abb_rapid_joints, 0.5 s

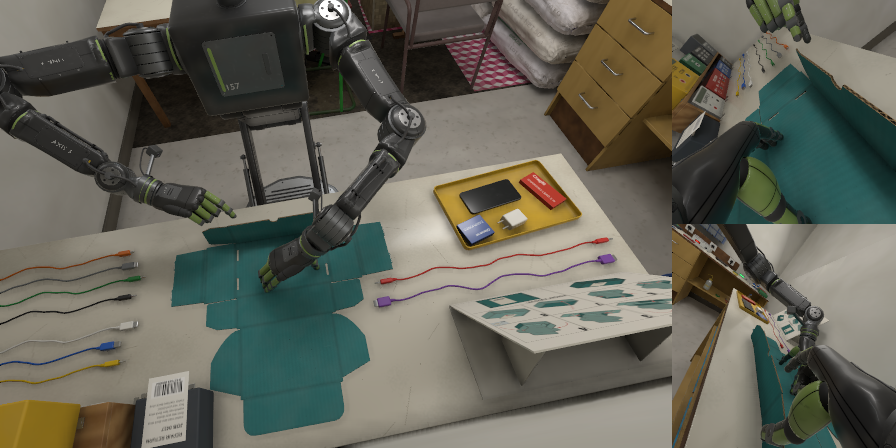R joints 118 66 -144 124 11 12 66, 384 -132 90, 17 43 -89, 33 82 46, 53, tips 15 0 124, 15 94 125, 6 43 74, -10 40 66, -21 39 60. L joints 69 24 -74 72 98 -62 -50, 528 18 15, 2 -4 -100, -2 100 -4, 96, tips 16 15 121, 21 -106 124, 4 -105 126, -13 -107 122, -28 -104 102. Torso joints 353. Base. Camera 870 105 755, -52 5 -85, 17 98 -5
T_ROB_R: MoveAbsJ [117.8,65.5,-144.4,124.5,10.9,12.2,65.9], vmax, fine, tool0;
T_ROB_R: g_MoveTo 53.0;
T_ROB_R: Set_thumb [15.0,0.4,124.3];
T_ROB_R: Set_index [14.9,93.5,125.2];
T_ROB_R: Set_middle [6.4,43.3,74.3];
T_ROB_R: Set_ring [-9.8,39.8,66.3];
T_ROB_R: Set_little [-21.3,39.1,59.8];
T_ROB_L: MoveAbsJ [68.8,23.7,-74.1,72.3,97.8,-62.0,-50.2], vmax, fine, tool0;
T_ROB_L: g_MoveTo 96.0;
T_ROB_L: Set_thumb [15.6,14.9,121.2];
T_ROB_L: Set_index [21.0,-105.9,124.1];
T_ROB_L: Set_middle [3.8,-105.3,125.5];
T_ROB_L: Set_ring [-12.6,-106.9,121.6];
T_ROB_L: Set_little [-28.1,-104.4,102.2];
Set_torso [353.1];
Set_base [0.0,0.0,0.0];

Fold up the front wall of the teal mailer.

T_ROB_R: MoveAbsJ [113.0,65.1,-141.1,123.1,11.4,11.8,64.2], vmax, fine, tool0;
T_ROB_R: Set_thumb [15.4,0.4,124.2];
T_ROB_R: Set_index [14.9,93.3,125.1];
T_ROB_R: Set_middle [6.3,43.5,73.9];
T_ROB_R: Set_ring [-9.8,39.9,66.5];
T_ROB_R: Set_little [-21.1,39.1,59.8];
T_ROB_L: MoveAbsJ [67.7,23.0,-75.6,70.7,96.7,-62.1,-50.2], vmax, fine, tool0;
T_ROB_L: g_MoveTo 90.6;
T_ROB_L: Set_thumb [18.9,7.3,123.0];
T_ROB_L: Set_index [21.1,-105.6,124.2];
T_ROB_L: Set_middle [3.9,-89.6,128.1];
Set_base [-0.1,0.0,0.0];
